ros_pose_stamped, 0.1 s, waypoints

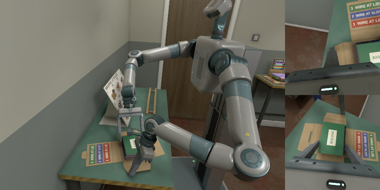R 517 215 45, -10 53 -84, 99 17 -1, 112. L 517 426 21, 34 7 -94, 18 -98 -1, 0. Base. Camera 540 1001 670, -8 -91 -42, -100 6 5
right_pose: {position: {x: 0.5171, y: 0.2151, z: 0.0447}, orientation: {x: -0.620, y: -0.733, z: -0.179, w: 0.216}}
right_gripper: {position: 0.1121}
left_pose: {position: {x: 0.5170, y: 0.4264, z: 0.0213}, orientation: {x: -0.981, y: -0.087, z: -0.173, w: 0.022}}
left_gripper: {position: 0.0000}
base: {forward: 0.0000, left: 0.0000, turn_left: 0.000}

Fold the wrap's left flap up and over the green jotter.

right_pose: {position: {x: 0.5170, y: 0.2145, z: 0.0383}, orientation: {x: -0.619, y: -0.735, z: -0.175, w: 0.213}}
right_gripper: {position: 0.1021}
left_pose: {position: {x: 0.5164, y: 0.4298, z: 0.0222}, orientation: {x: -0.980, y: -0.085, z: -0.176, w: 0.019}}
left_gripper: {position: 0.0002}
base: {forward: -0.0005, left: -0.0005, turn_left: 0.000}
